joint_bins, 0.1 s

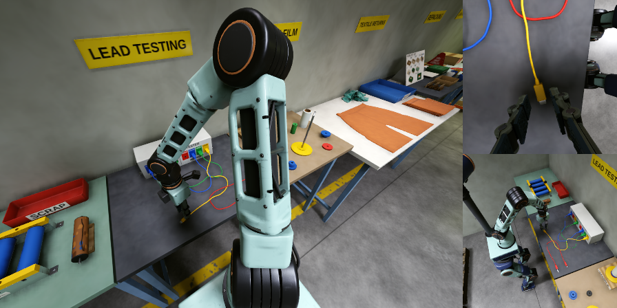R joints 34 30 51 132 -41 36 -57, 376 64 69, 0 0 -100, -96 -27 0, 33. Torso joints 381. Base. Camera -10 90 683, 62 -40 -68, -54 -84 0

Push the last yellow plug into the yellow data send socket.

125 129 125 128 125 126 131 61 128 128 128 128
